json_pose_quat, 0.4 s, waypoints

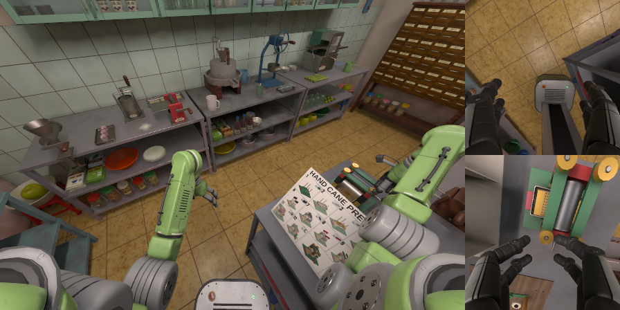R 428 -565 188, 0 0 -100, 68 -74 0, 37, tips 18 -26 146, 18 27 146, -18 27 147, -18 -26 147. L 434 148 88, 0 0 -100, 0 -100 0, 126, tips 18 74 147, 18 -74 147, -18 -74 147, -18 74 147. Base. Camera 112 -1 713, 69 1 -72, 1 -100 0
{"right": {"position": [0.428, -0.565, 0.188], "rotation": [0.000, 0.932, 0.363, 0.001], "gripper": 0.037, "thumb": [0.018, -0.026, 0.146], "index": [0.018, 0.027, 0.146], "middle": [-0.018, 0.027, 0.147], "ring": [-0.018, -0.026, 0.147]}, "left": {"position": [0.434, 0.148, 0.088], "rotation": [0.000, -1.000, 0.000, 0.001], "gripper": 0.126, "thumb": [0.018, 0.074, 0.147], "index": [0.018, -0.074, 0.147], "middle": [-0.018, -0.074, 0.147], "ring": [-0.018, 0.074, 0.147]}, "base": [0.000, 0.000, 0.000]}

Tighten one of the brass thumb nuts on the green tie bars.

{"right": {"position": [0.428, -0.565, 0.174], "rotation": [0.000, 0.931, 0.365, -0.002], "thumb": [0.018, -0.027, 0.147], "index": [0.018, 0.027, 0.147], "middle": [-0.018, 0.026, 0.147]}, "left": {"position": [0.435, 0.148, 0.088], "rotation": [0.000, -1.000, 0.000, 0.000]}, "base": [0.000, 0.000, 0.001]}
